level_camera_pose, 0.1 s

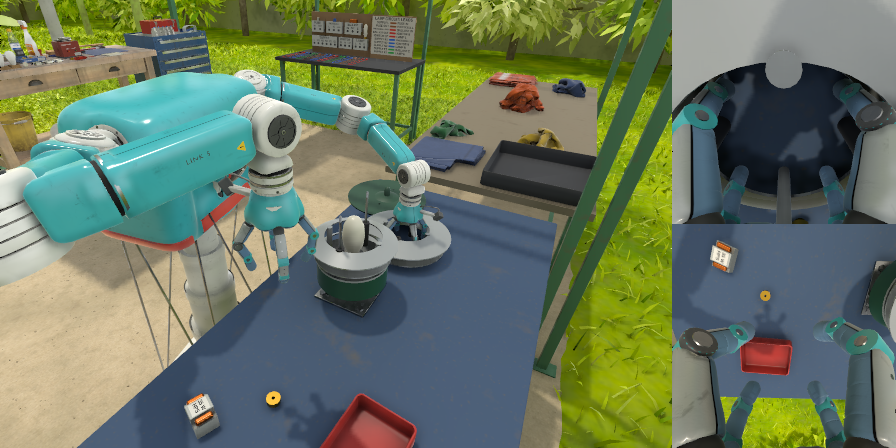R -86 367 468, 0 100 -1, 96 0 27, 69, tips 0 -41 123, 41 0 123, 0 41 123, -41 0 123. L 214 650 936, 0 100 1, 25 1 -97, 109, tips 0 61 124, 61 0 125, 0 -61 125, -61 0 125. Base. Camera 679, 1 54 84, 100 -1 0
R478592367500600499596500527069t500500500i500500500m500500500r500500500 L553663484500600501525501403109t500500500i500500500m500500500r500500500 B500500500

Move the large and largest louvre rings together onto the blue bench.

R478592367500600499596500527070t500501500 L554661484500600501525501403094t500491499i495500498m500507499r508500499
